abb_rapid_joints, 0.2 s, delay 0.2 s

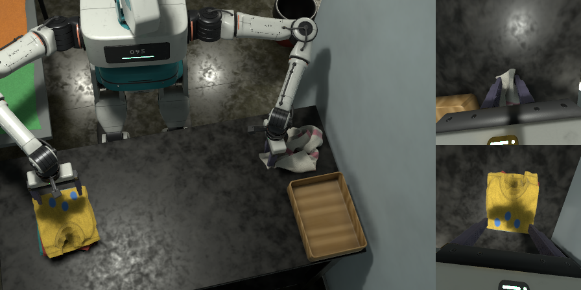R joints 116 47 -123 92 -74 75 30, 511 -287 137, 5 0 -100, 15 -99 1, 116. L joints 101 83 -120 109 81 -67 -57, 396 439 18, 11 1 -99, -99 -8 -11, 36. Torso joints 284. Base. Camera 1182 7 1882, -41 12 -90, 13 99 7
T_ROB_R: MoveAbsJ [116.1,46.6,-122.6,92.4,-74.4,74.7,30.4], vmax, fine, tool0;
T_ROB_R: g_MoveTo 115.6;
T_ROB_L: MoveAbsJ [101.3,83.1,-119.8,109.4,81.4,-66.8,-57.3], vmax, fine, tool0;
T_ROB_L: g_MoveTo 36.4;
Set_torso [283.6];
Set_base [0.0,0.0,0.0];

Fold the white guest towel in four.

T_ROB_R: MoveAbsJ [116.1,46.5,-122.5,92.3,-74.4,74.7,30.4], vmax, fine, tool0;
T_ROB_L: MoveAbsJ [100.6,81.7,-119.6,107.6,81.6,-65.3,-57.7], vmax, fine, tool0;
T_ROB_L: g_MoveTo 21.3;
Set_base [-0.1,0.0,0.0];
